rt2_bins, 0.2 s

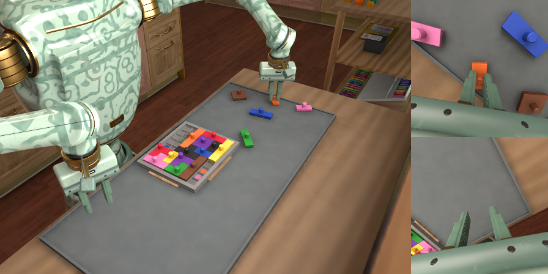R 433 -302 917, 0 0 -100, -35 -94 0, 34. L 505 398 834, -1 -1 -100, -83 -55 1, 13. Base. Camera 929 -578 1491, -47 63 -62, 82 57 -3

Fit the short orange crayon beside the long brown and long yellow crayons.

0 128 128 128 128 128 128 175 128 128 128 129 127 128 232 128 128 128
